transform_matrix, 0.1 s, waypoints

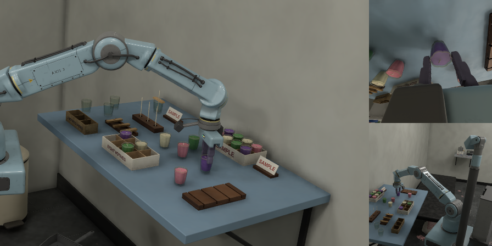R 715 -159 59, 0 0 -100, 0 -100 0, 38. Base. Camera 20 -1760 806, 34 87 -35, 94 -32 11
matrix: 1.000 0.000 -0.002 0.715 0.000 -1.000 0.002 -0.159 -0.002 -0.002 -1.000 0.059; gripper: 0.038
base: 0.000 0.000 0.000

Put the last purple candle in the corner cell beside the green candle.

matrix: 1.000 0.000 -0.001 0.705 0.000 -1.000 0.001 -0.155 -0.001 -0.001 -1.000 0.111; gripper: 0.000
